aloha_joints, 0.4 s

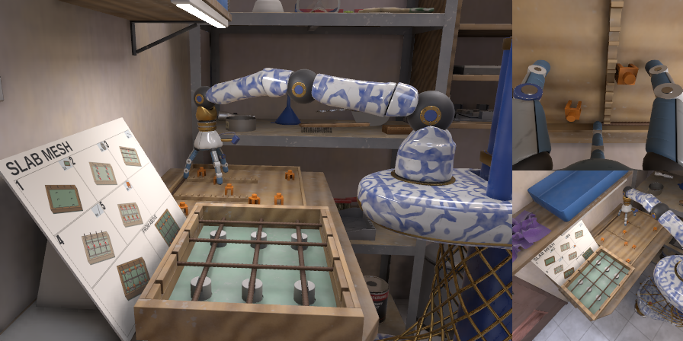R joints 18 74 -8 30 7 78 -82, 665 -225 26, -5 0 -100, 50 87 -2, 142, tips 0 -82 147, 71 41 147, -71 41 147. Torso joints 527. Base. Camera 448 1049 390, 5 -96 -26, -100 -5 1
[0.318, 1.299, -0.132, 0.528, 0.117, 1.362, -1.428, 1.00, 0.000, -0.082, 0.147, 0.071, 0.041, 0.147, -0.071, 0.041, 0.147, 0.527, 0.000, 0.000, 0.000]

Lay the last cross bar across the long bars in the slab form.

[0.277, 1.238, -0.131, 0.652, 0.116, 1.299, -1.402, 1.00, 0.000, -0.082, 0.147, 0.071, 0.041, 0.147, -0.071, 0.041, 0.147, 0.527, 0.000, 0.000, 0.000]
